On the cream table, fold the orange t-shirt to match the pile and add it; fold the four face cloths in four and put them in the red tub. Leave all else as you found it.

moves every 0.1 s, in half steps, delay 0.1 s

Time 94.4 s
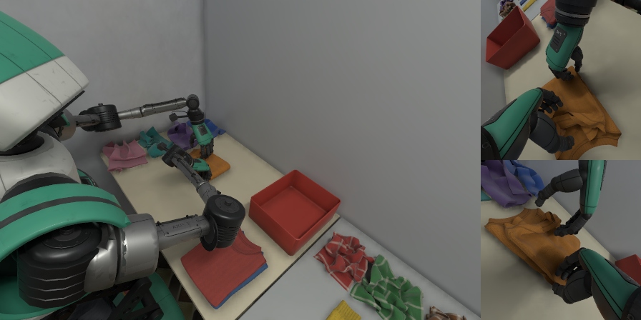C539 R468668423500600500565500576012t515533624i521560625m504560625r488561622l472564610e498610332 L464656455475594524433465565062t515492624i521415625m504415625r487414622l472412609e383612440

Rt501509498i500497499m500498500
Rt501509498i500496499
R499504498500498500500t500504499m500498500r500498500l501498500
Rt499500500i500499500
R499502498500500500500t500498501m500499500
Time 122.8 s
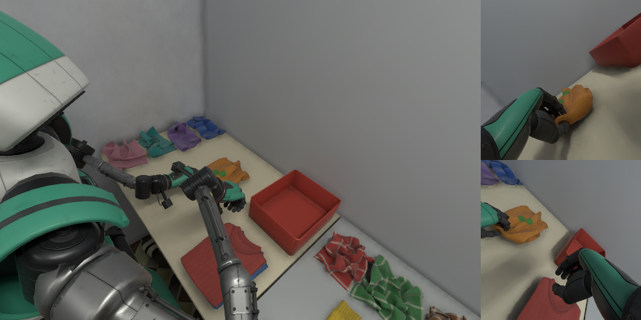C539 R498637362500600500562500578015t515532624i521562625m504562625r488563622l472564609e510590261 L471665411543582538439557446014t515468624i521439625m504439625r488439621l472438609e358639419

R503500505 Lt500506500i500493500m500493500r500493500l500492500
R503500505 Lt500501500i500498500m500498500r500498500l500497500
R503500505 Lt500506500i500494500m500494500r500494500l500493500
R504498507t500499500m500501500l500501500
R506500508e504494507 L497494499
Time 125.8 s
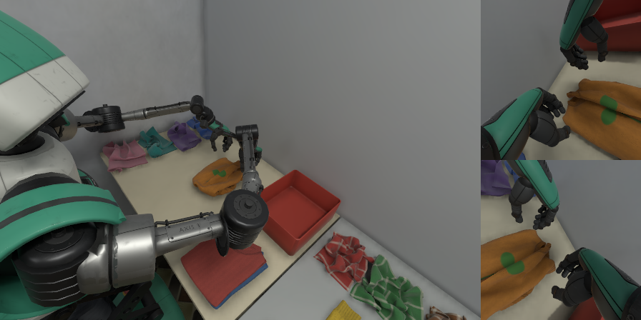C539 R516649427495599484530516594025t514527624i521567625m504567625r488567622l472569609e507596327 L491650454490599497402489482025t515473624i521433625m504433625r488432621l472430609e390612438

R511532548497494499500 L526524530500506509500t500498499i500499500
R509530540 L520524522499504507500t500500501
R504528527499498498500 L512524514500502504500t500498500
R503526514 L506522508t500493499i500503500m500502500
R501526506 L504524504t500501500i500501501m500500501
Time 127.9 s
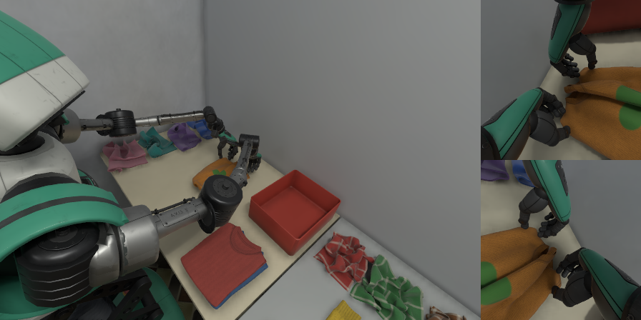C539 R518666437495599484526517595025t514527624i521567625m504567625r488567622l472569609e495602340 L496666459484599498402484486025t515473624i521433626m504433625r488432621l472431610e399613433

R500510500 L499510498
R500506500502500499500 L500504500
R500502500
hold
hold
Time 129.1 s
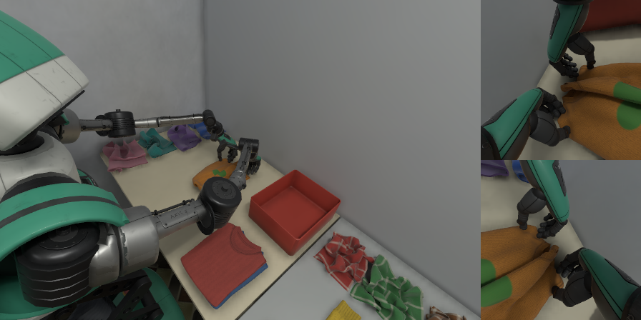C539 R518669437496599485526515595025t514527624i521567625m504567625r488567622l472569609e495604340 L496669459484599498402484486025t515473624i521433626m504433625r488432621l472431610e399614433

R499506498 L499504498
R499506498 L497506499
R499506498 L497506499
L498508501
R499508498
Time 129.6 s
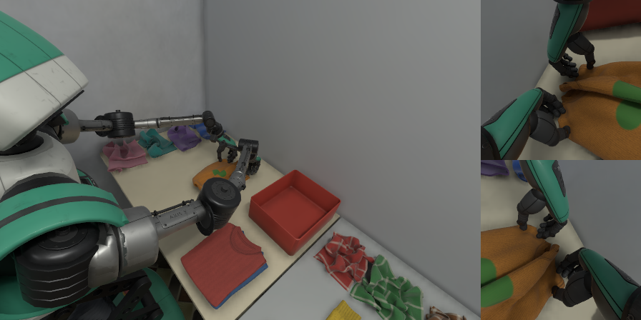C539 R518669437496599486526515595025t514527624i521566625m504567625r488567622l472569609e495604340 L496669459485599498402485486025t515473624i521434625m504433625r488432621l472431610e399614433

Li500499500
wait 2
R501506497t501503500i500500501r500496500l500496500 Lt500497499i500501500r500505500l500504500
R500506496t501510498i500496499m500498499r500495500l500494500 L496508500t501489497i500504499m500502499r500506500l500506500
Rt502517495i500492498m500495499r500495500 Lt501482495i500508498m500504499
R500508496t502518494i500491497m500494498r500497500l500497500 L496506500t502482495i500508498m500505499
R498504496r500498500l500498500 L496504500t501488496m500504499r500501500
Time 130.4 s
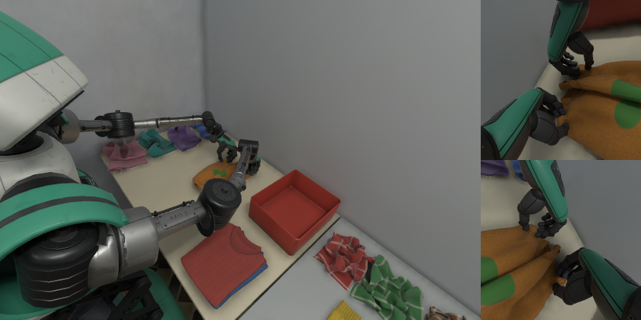C539 R518670436496599486526515595008t516539621i521560624m504564624r488562622l472564609e495604339 L495670459485599498402485486008t516461621i521440623m504435624r488438621l472436610e398615433

R498502496i500496499m500497499r500498500l500498500 L496502500t501493498i500504499m500504499r500502500l500502500
R498504496t500506498 L495504498t500494498i500505499r500503500
R500504496m500498500 Lm500503500r500503500l500503500
R500506496t500507498i500495499m500497500r500498500l500498500 L496506500t500494498i499506499
R500506496 L496506500t500493498m500502500r500502500
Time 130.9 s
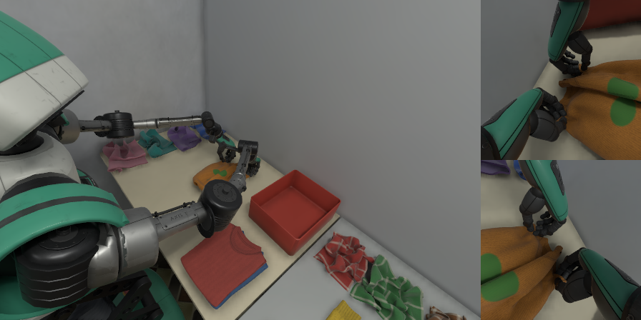C539 R517670436496599486526515595002t516543620i521559623m504561624r488560622l472562609e496605338 L495670458485599498402485486000t516456620i521442624m504440624r488441621l472439610e398615433

R500506496t500508498 L494506501i500507498m500503499r500502500l501502500
R499506494i499494498m500497499r500498500l501498500 Lt501492497i500507498r500502500
Rt500509497i499493498 Lt501491497i500508498r500502500l500502500
R500508496m501496499 L496506500m500502500
Rl500499500 Ll500501500
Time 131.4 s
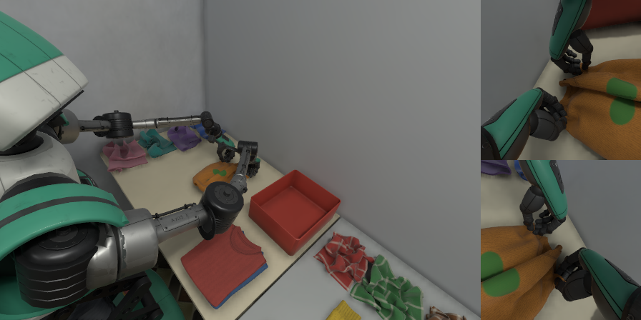C539 R517670435496599486526515595001t516543621i521559624m504559624r488557622l473559609e497605337 L494670458485599498402485486000t516456621i521442624m504442623r488444621l472442610e397615434

R501506497i500492498r500499500 Lt501490496i499509497m500503500r500502500l500502500
hold
Rt501510496m500496499l500499500
Ri500492498r500499500 Lt501489496i500510497
Lm500503499
Rl500499500 Lr500501500l500501500
Ri499491497m500496498r500499500 Lt501488495
Rt500512495 Li499511496
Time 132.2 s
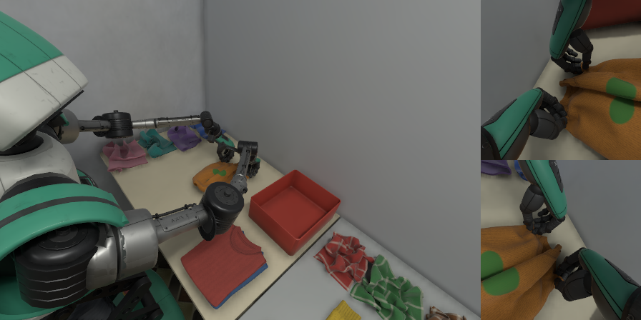C539 R517670435496599486526515595000t516542622i521558625m504558624r488554622l472556609e497605337 L494670458485599498402485486000t517456622i521442625m504444624r488447621l472445610e396615434

Lm501503499r500501500l500501500
Rm500496499
hold
R501502497 L498504501
R503496496500500500500r500499500l500499500 L496498502500500500500
R503486496502502499500 L496486502502498499500
R501474497504502498500 L496474502501498497500
R498466496504502498500 L498464501502496495500
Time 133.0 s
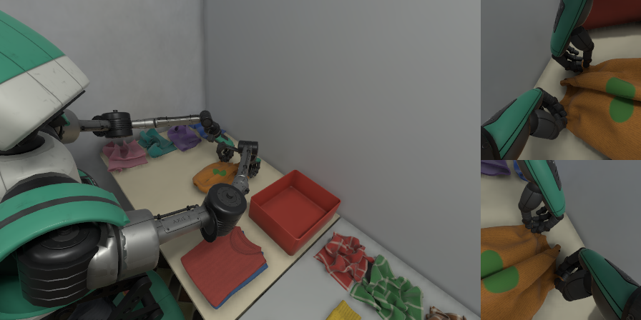C539 R517667434496599487527514595000t516542622i521558625m504557625r488554622l472556609e499604335 L493667459486599498402486485000t517456622i521442625m504445624r488447621l472446610e395615435

R500462496506504499500 L496462502502496495500
R500462496506504499500 L496464502502496495500
R502464495506504499500 L496464504501498493500
R504464494505504497500 L496464504501496493500
R504462491507504496500 L494462505501496493500
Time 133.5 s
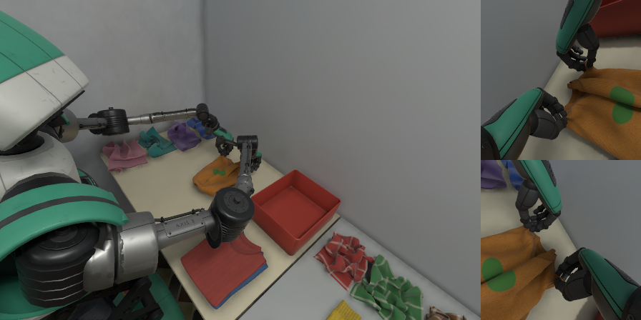C539 R518658433498600492531509595000t516542622i521558625m504557625r488553622l472555609e503602330 L492658459492600499402492482000t516456622i521442625m504445624r488447621l472446610e391614437

R504460489508506498500 L492460506502494490500
R506460486510506497500 L490458507502494490500
R508458485510506497500 L489458510502494490500
R508458485512506496500e522486467 L489460510502494490500
R508464485510506497500 L491464509503494487500
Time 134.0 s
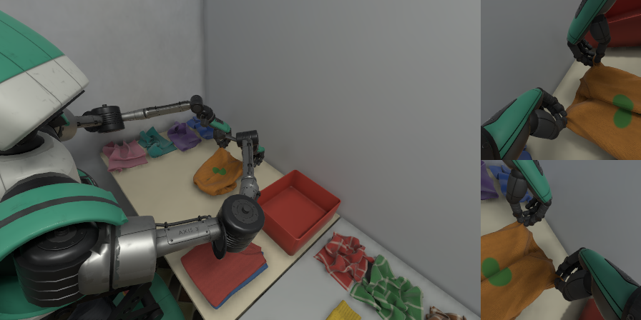C539 R519648430500600501536499593000t516542622i521558625m504557625r488553622l472555609e508600322 L491648462500600500403500477000t516456622i521442625m504445624r488447621l472446610e385612439

R506468486507504496500 L490470507502496490500
R504476491505504497500 L494476505501496493500
R504484494504502498500i500490497 L496484504
L498492501501498497500
R501498497
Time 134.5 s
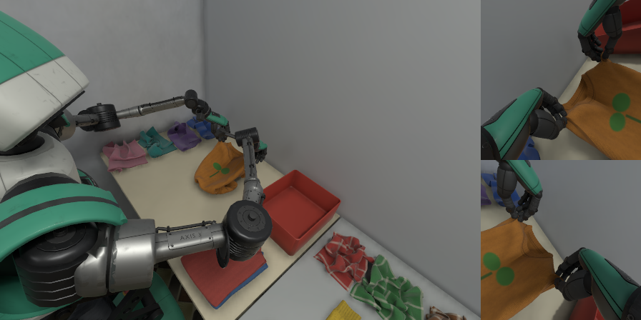C539 R521643428503600505538494592000t516542622i521558625m504557625r488553622l472555609e510598318 L489643463506600502404506474000t516456622i521442625m504445624r488447621l472446610e381612440

Rt501513495m500496498
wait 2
R500498500r500499500l500499500 L500498500
R500490500502500499500m500495498e495506498 L500490500e501492497
R500474500e486506498 L500474500e504486489
R497456499e476498501 L499456498502500499500e507474483
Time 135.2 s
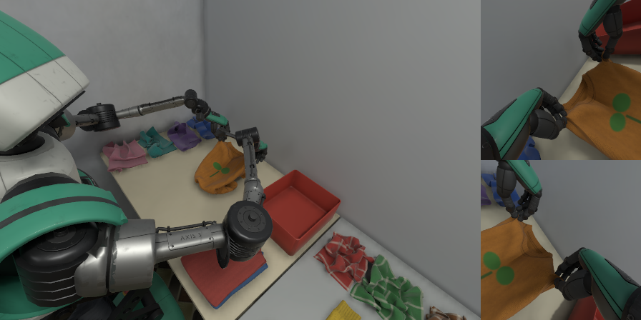C539 R521642428503600506538494592000t517543622i521558625m504557625r488553622l472555609e509599318 L489642463506600502404506474000t516456622i521442625m504445624r488447621l472446610e382611440

R497444499e473488504 L496444497e508466480
R497442499i499489496e474482506 L497440499e508462480
R499452498e476478505 L500450500e509464482
R500460500e478474504 L500460500e507464483
R502462499e478472504 L500460500e505462484
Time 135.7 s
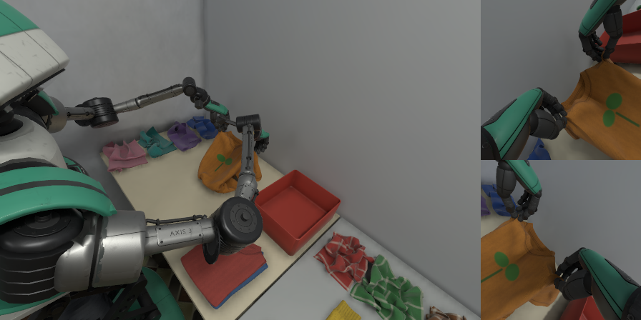C539 R521628428503600506538493592000t516542622i521558625m503557625r488553622l472554609e503594319 L489628463507600502404507474000t516456622i521442625m504445624r488447621l472446610e384602435

R500460500e478470504 L500460500e505460484
R499458498e476472505 L500458500e507460483
R497462499e474474506 L498464501e507462483
R500474500e472478507 L499474498e506466481
Re477494507 L500490500e508484485
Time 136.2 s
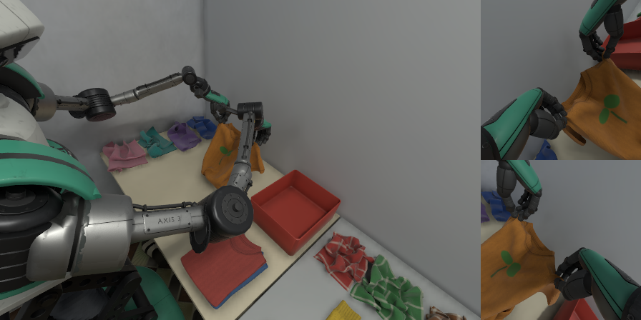C539 R521618428503600506538493592000t516542622i521558625m503557625r488553622l472554609e497587321 L489618463507600502404507474000t516456622i521442625m504445624r488447621l472446610e385592431

R500502500500502500500 Le506500490
hold
L500498500500500500500
L500496500
hold
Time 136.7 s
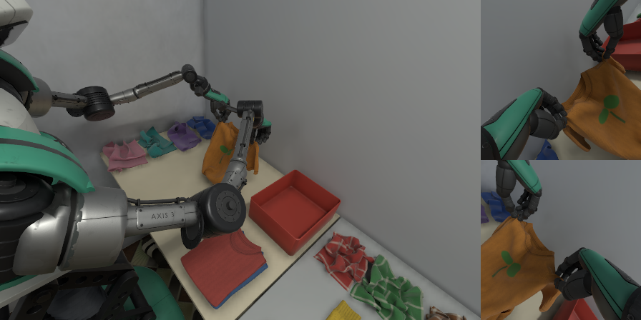C539 R521618428503600506539493592000t516542622i521558625m503557625r488553622l472554609e495588321 L489618463506600502404507474000t516456622i521442625m504445624r488447621l472446610e386592430

hold
hold
R502492499 L500492500
R502486499504500498500 L500486500500500496500
R502476499507500496500 L498476501503500492500
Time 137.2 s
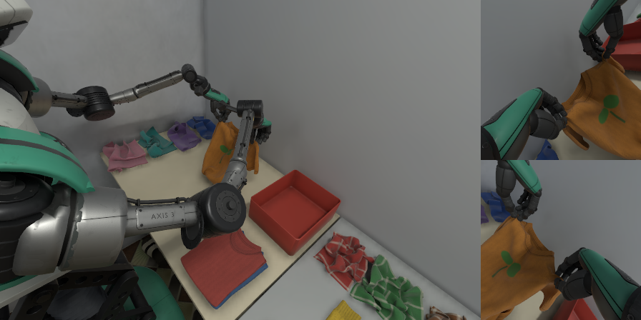C539 R521617428503600506539493592000t516542622i521558625m503557625r488553622l472554609e496588321 L489617463506600502404507474000t516456622i521442625m504445624r488447621l472446610e386592430

R501468497512500496500 L498470501503500487500
R501458497515502495500 L499458503504498485500
R501452497517502494500 L499452503505498482500
R503448496519502493500 L499446503506498481500
R503444496521502492500t501513495 L497444504505498479500
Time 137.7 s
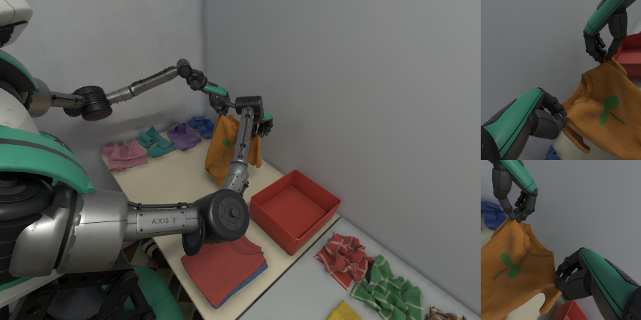C539 R522608428508598518539481590000t516543622i521558625m503557625r488553622l472554609e497589316 L490608464519598505406519473000t516455622i521442625m504445624r488447621l472446610e381593431

R503440496522502491500 L498440505506498477500
R504438498521502489500 L500438504506498477500
R504440498520500490500t501513495 L500440504507498479500
R504442500519500493500m501495498 L502442504506498481500
R504444500517502494500 L502446504505500482500
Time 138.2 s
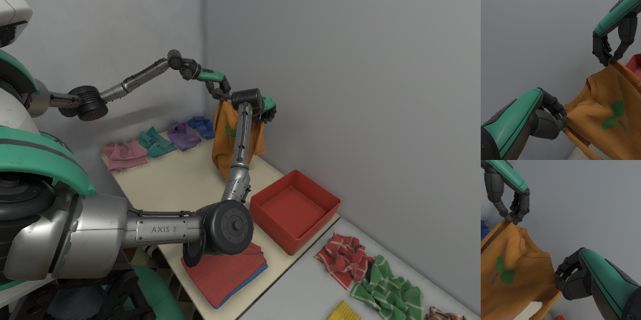C539 R523593428516592535537462584000t516543622i521559626m503557625r488553622l472554609e499589312 L490593465537592511412538473000t516455622i521442625m504445624r488448621l472446610e378593431

R505448502514502493500 L503448505505500484500
R504452503514502493500r500499500l500499500 L504452504504498485500
R506454504513502494500 L505452506504498487500
R507452505513502494500 L508452507503498487500
R511448508513500494500 L512450510504498487500
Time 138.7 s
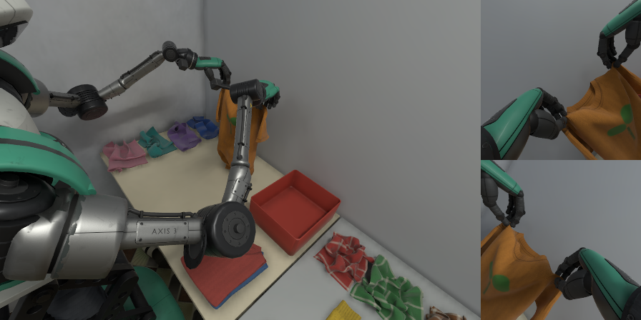C539 R524581430521586546536450578000t516543622i521559626m504557625r488552622l472554609e500588312 L492581467548586515418550474000t516455622i521442625m504445624r488448621l472446610e378592432

R512448510513500494500 L513448512504498487500
R514448511512502496500 L513448512505500488500
R515448513511502495500 L513446513504500489500
R516446514511502495500t501513495 L513446513503498487500
R516448514511502495500 L514450515503498487500
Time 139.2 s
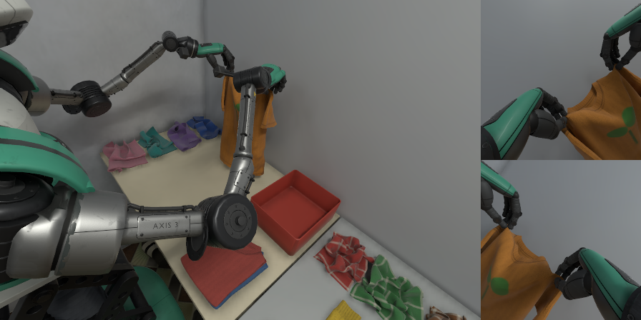C539 R528568433526580554534440573000t516543622i521559626m504557625r488552622l472554609e500584315 L496568470557580518424559475000t516455622i521442625m504445624r488448621l472446610e383588433

R515450513511502495500 L516452514505498488500
R515454513511502495500 L515452513504498491500
R515456513511502495500 L514456511504498491500
R514460511509500496500 L513460512503498492500
R512464510507500496500 L513466512503498492500
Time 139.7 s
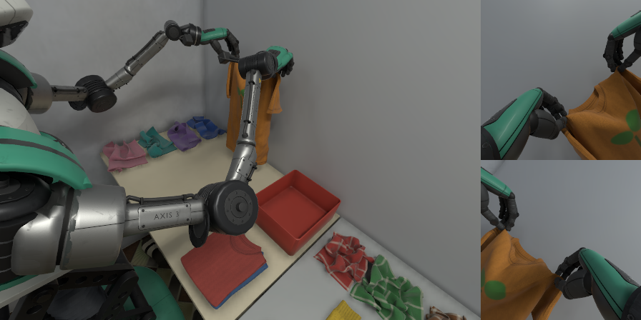C539 R532556436530574560533433566000t516544622i521559626m504557625r488552622l472554609e500580319 L500556474563574522429567476000t516455622i521442625m504445624r488448621l472446610e388584433

R510470511505500497500 L511470508503500492500
R509476509505502497500 L508476507
R507482505 L505482506502500495500
R504488503 L503488505
R500494500502500499500
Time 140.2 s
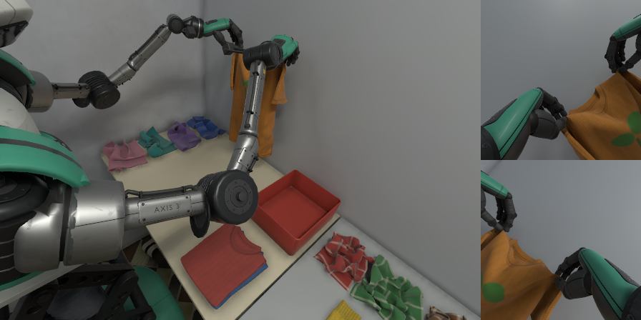C539 R535549439532571563532430564000t516544622i521559626m504557625r488552622l472554609e500577322 L502550476567571523433571477000t516455622i521442625m504445624r488448621l472446610e390582433

hold
hold
hold
R500500500
hold
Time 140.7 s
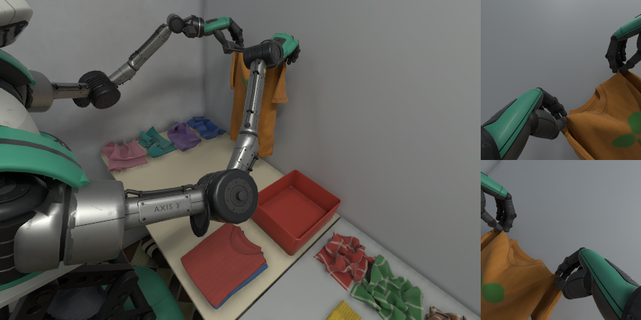C539 R535549439532571563532429563000t516544622i521559626m504557625r488552622l472554609e500577322 L502549476567571523433571477000t516455622i521442625m504445624r488448621l472446610e391581433

hold
hold
hold
hold
hold
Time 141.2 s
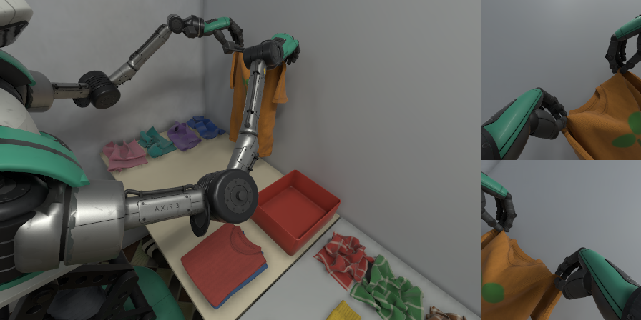C539 R535549439532571563532429563000t516544622i521559626m504557625r488552622l472554609e500577322 L502549476567571523433571477000t516455622i521442625m504445624r488448621l472446610e391581433

hold
hold
R503502501 L503502501
R507508505 L506506504
R513516509 L512514510
R515522513 L515522513
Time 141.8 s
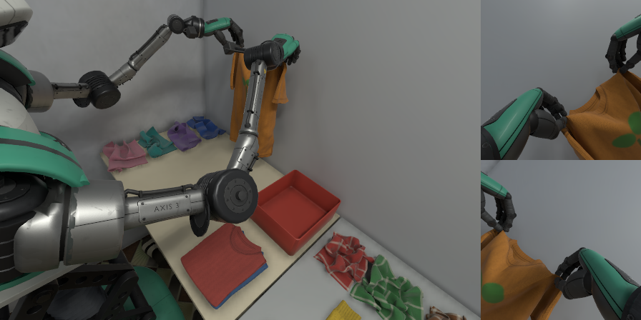C539 R536550440532571563532429563000t516544622i521559626m504557625r488552622l472554609e500577322 L503550477567571523433571477000t516455622i521442625m504445624r488448621l472446610e391581433

R518528513 L518528513
R518532513e501500502 L518530513
R516532510 L513530512500498500500
R510532506 L508532507
R501532502500500500500 L500534500
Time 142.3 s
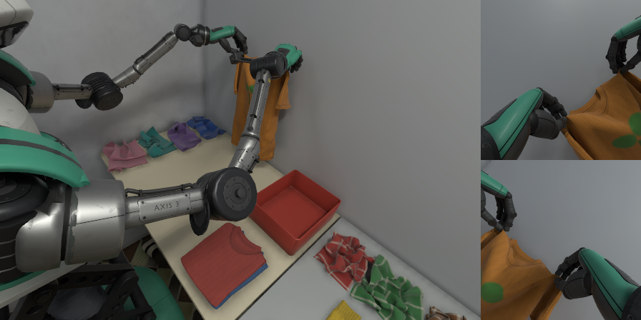C539 R540558443532571563532429563000t516544622i521559626m504557625r488552622l472554609e499578323 L507557480567571523433571476000t516455622i521442625m504445624r488448621l472446610e393583432

R493536495 L493534495501500502500
R484536486498500501500 L485536487
R479540479 L479538481
R475540477 L472542476498500501500
R471542474498500501500 L471544474
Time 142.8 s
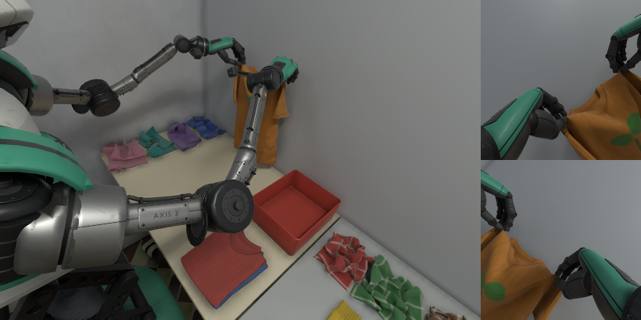C539 R537567440531571563532430564000t516544622i521559626m504557625r488552622l472554609e498586318 L504567478566571524433570476000t516455622i521442625m504445624r488448621l472446610e387590430

R470542475 L471544474499500503500
R472544476498500501500 L472544476
R472544476498500501500 L472542476499500503500
R472544476 L471544474
R471544474496500502500 L471542472499502503500
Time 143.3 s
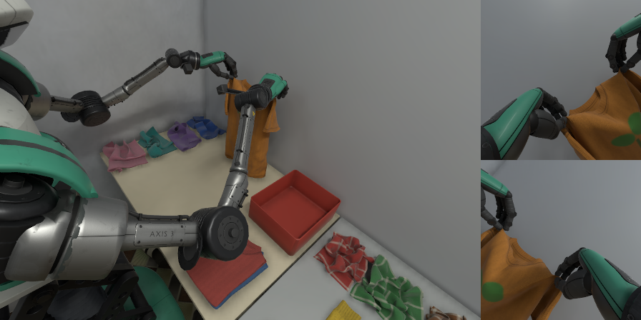C539 R530578434531572562533431565000t516543622i521559626m504557625r488552622l472554609e496595311 L497578471565572523432569476000t516455622i521442625m504445624r488448621l472446610e378599427

R471544472 L471544472499502503500
R469544473 L471544472499500503500
R469546473496500502500 L471546472499500503500
R468544471 L468544471500500504500
R468544471496500502500 L468544471497500504500
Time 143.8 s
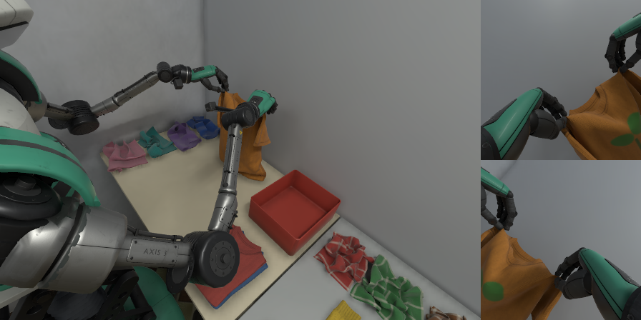C539 R522590427530574560533433566000t516543622i521559626m504557625r488552622l472554609e492604303 L489590464564574523431568476000t516455622i521442625m504445624r488448621l472446610e367606423

R465546470e487522464 L467546470497500504500
R465544470496500502500e487520464 L467546470
R465544470 L467544470500500504500
R466546472496498502500 L468544471
R468546471 L468544471499500503500
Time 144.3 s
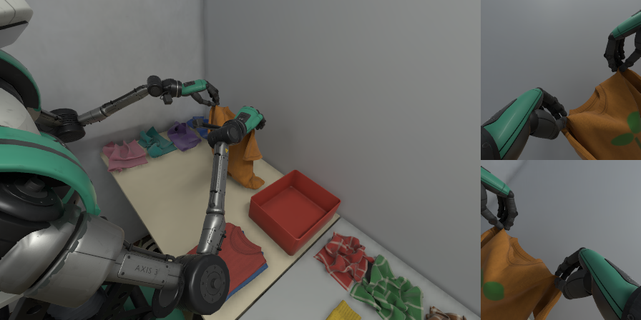C539 R514601420530576558534434567000t516543622i521559626m504557625r488552622l472554609e488610294 L481601457561576522429565475000t516455622i521442625m504445624r488448621l472446610e357611417

R468544471496500502500 L468546471497502504500
R468542471 L468542471
R468542471496500502500 L468542471499500503500
R468542471 L468542471500500504500
R469542473496500502500 L470542470
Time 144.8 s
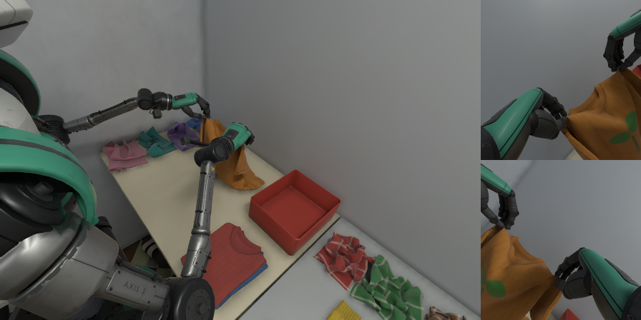C539 R506612413528577557535436569000t516543622i521559626m504557625r488552622l472554609e481615285 L472612450560577521427564474000t516455622i521442625m504445624r488448621l472446610e347614411

R469542473 L471540472499500503500
R470542475496500502500 L471542474497500504500
R469540473 L471540474
R471540474496500502500 L470542475499500503500
R471542472496500502500e480508470 L471540472499500503500
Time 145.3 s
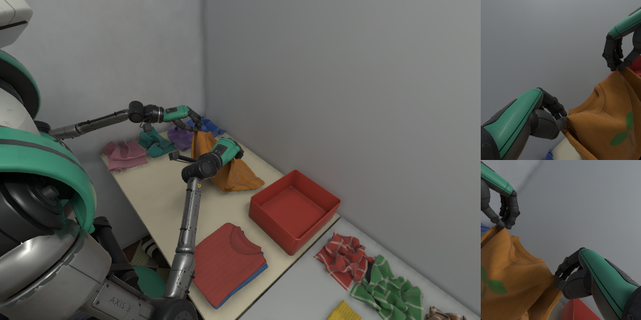C539 R498623406528579555535438570000t516543622i521559626m504557625r488552622l472554609e474619278 L465623443558579520426561474000t516455622i521442625m504445624r488448621l472446610e338615404

R470540475496500502500 L471540472500500504500
R469542473 L471540472
R470540475496500502500 L471540474499500503500
R469540473 L471540474497500504500
R470540475496500502500 L471540474
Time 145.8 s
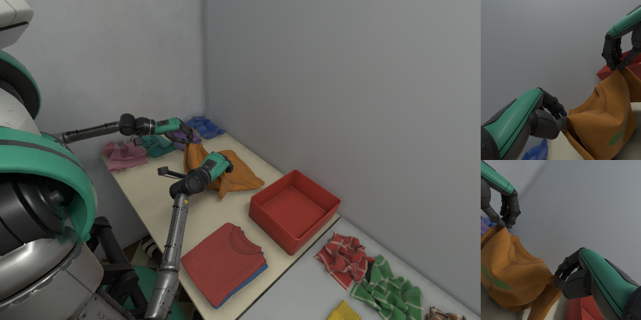C539 R490633399527581553536441572000t516543623i521559626m504557625r488552622l472554609e468621271 L457633436556580520424560473000t516455622i521442625m504445624r488448621l472446610e330615396

R471540474 L471538474499500503500
R472538476496500502500 L471538474499500503500
R472536476 L472536476499500503500
R472534476 L472536476499500503500
R472534476498498501500 L473534478499500503500
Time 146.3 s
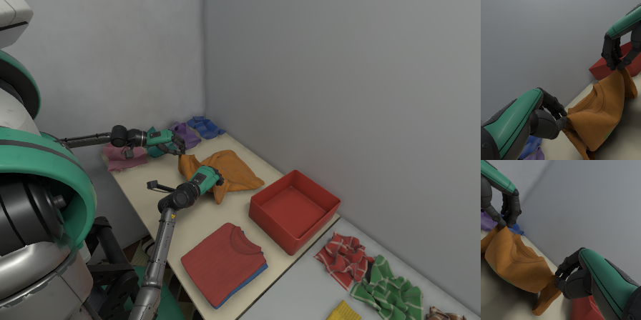C539 R483643393526582551537443573000t516543623i521559626m504557625r488552622l472554609e460622264 L450642430554582519423558472000t516455622i521442625m504445624r488448621l472446610e324614389

R472532476496500502500 L475532477499500503500
R475530477496500502500 L475530477497500504500
R476530478 L475530477
R476530478498500501500e477496480 L474530479499502503500
R473530478498500501500 L475530477
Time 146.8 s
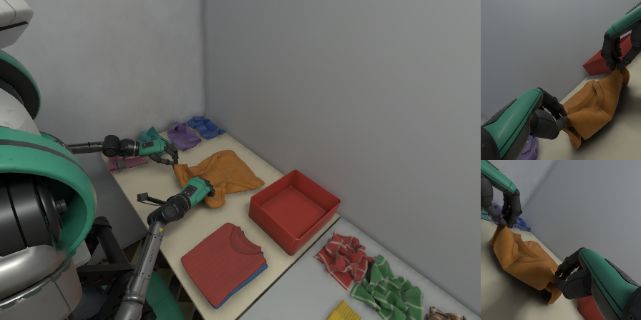C539 R477651387525583550537444574000t516543623i521559626m504557625r488552622l472554609e453622259 L444650424553583518422556472000t516455622i521442625m504445624r488448621l472446610e319612383

R472528476 L472528476499500503500
R470530475498500501500 L471530474499500503500
R470530475496500502500 L472528476499500503500
R472530476 L474528475
R475526477 L476526478499500503500
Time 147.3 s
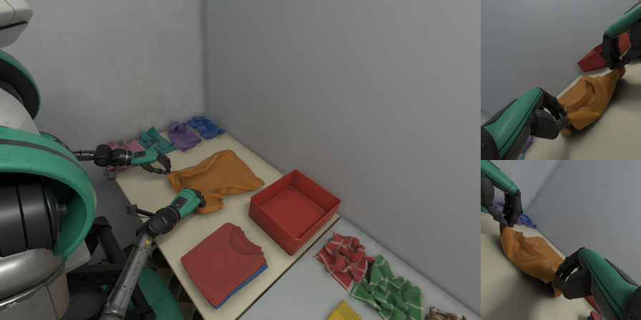C539 R470658381524584548538446575000t516543623i521559626m504557625r488552622l472554609e444621254 L437658418551584518421554472000t516455622i521442625m504445624r488448621l472446610e315609378

R476524478498500501500 L476524478
R479520481 L479520481
R481516485m500494498 L483516484
R487512488 L488512490
R492508493498500501500 L492508493499500503500
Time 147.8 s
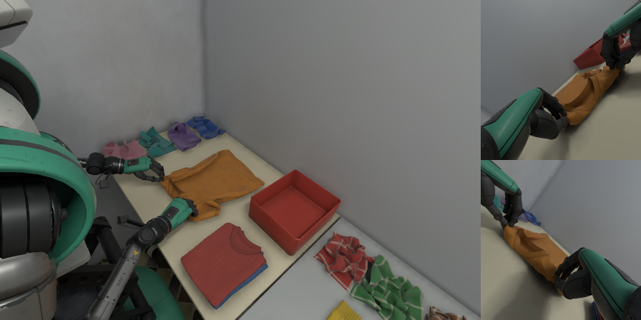C539 R464663376524585548538447576000t516543623i521559626m504557625r488552622l472554609e437619251 L431663413550585517420553472000t516455622i521442625m504445624r488448621l472446610e312607374

Rt501514494i500488496e508500498
hold
hold
hold
Rr500499500l500499500
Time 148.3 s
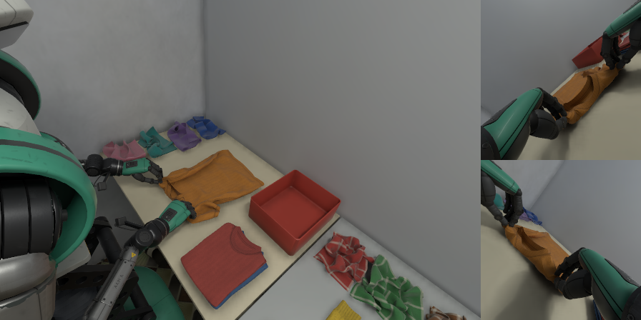C539 R464664376523585547539448576000t517543623i522558626m504556625r488552622l472554609e438619251 L431664413549585517420552472000t516455622i521442625m504445624r488448621l472446610e312607373

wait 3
L500500500
Rt500511496i499490497 Lt501490496i499511496
Rt500508497i499492497m501496498
Rt500507497r500501500l500501500 L500500500t500491497i500510497m500502499
Rt499503499i499495498m500499499r500503500l500503500 L500502500t500497499i500506498m499500500r500498500l500498500
R500502500t499495501i499501500m500503500r500508500l500507500 Lt499508502i500500499m500496501r500492500l501494500
R497502499t498489501i500506500m500507500r500508499l500509500 L498502501t499514503i500495500m500493501r500491500l500493500
R497502499498500501500t499491501i500504500m500505500r500508500 L498502501t499513502i500496500m500495500l500494500
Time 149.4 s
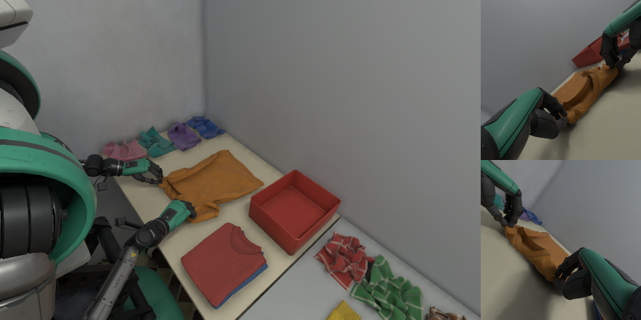C539 R464664376523585547538448576003t516539624i521558625m504558625r488556622l472557609e438619251 L431664413549585517420552472001t516459623i521443625m504442625r488443621l473442609e312607374

Rt499489501i500508500m500508500r500510500l500510500 L498504501499500503500t499512501i500492501m500493500r500492500l500490500
R500502500497500499500t500496500i500503500m500502500r500505500l500505500 Lt500504500i500497500m500497500r500497500l500495500
R499502498498500501500t500494500i500505500m500505500r500506500l500507500 L499502498499500503500t500505500i500495500m500494500r500494500l500493500
R499502498496500502500i500503500 L499502498500500504500i500497500
R500500500491498504500 L499502498497500508500m500497500
